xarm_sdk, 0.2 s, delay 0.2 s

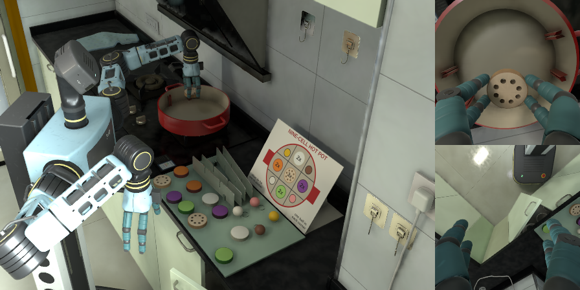R 329 -291 339, 0 0 -100, 0 100 0, 112, tips 19 -66 131, 19 66 131, -19 66 131, -19 -66 131. L 240 648 192, 0 0 -100, -38 92 0, 50, tips 19 33 131, 19 -34 131, -19 -35 131, -19 34 131. Base. Camera 665 -1137 1213, -14 80 -58, 98 17 0
right.set_servo_cartesian([328.6, -290.5, 338.6, 179.9, 0.0, -180.0])
right.set_gripper_position(850)
right.move_thumb(18.6, -65.9, 131.1)
right.move_index(18.6, 65.7, 131.2)
right.move_middle(-18.6, 65.7, 131.2)
right.move_ring(-18.6, -65.7, 131.2)
left.set_servo_cartesian([240.0, 648.3, 192.3, 179.8, 0.1, -157.5])
left.set_gripper_position(383)
left.move_thumb(18.5, 32.9, 130.5)
left.move_index(18.6, -33.7, 131.1)
left.move_middle(-18.6, -34.6, 131.2)
left.move_ring(-18.6, 34.4, 130.7)
base.move(0.0, 0.0, 0.0)

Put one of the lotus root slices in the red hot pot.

right.set_servo_cartesian([328.5, -290.4, 338.7, 179.9, 0.0, -180.0])
right.move_thumb(18.6, -65.8, 131.2)
left.set_servo_cartesian([241.6, 646.4, 180.5, 179.8, 0.1, -157.5])
left.set_gripper_position(359)
left.move_thumb(18.5, 31.6, 131.2)
left.move_index(18.6, -32.0, 131.1)
left.move_middle(-18.6, -32.1, 131.3)
left.move_ring(-18.6, 32.0, 131.3)
base.move(0.1, 0.1, 0.0)
